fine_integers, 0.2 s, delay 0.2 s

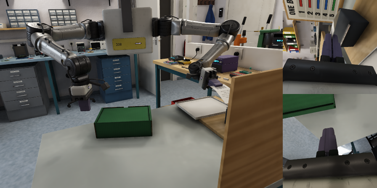R 583 -170 138, 0 0 -100, 100 -2 0, 0. L 477 412 169, 94 28 -21, -20 -6 -98, 0. Camera 1248 67 429, -94 -1 -34, 1 100 -5
58298,-16965,13846,22403,21991,-46,0,47708,41203,16878,-15065,11238,-9049,43

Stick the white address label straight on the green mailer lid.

58384,-16996,13865,22398,21982,-38,35,49305,30326,17558,-15042,11222,-9066,348
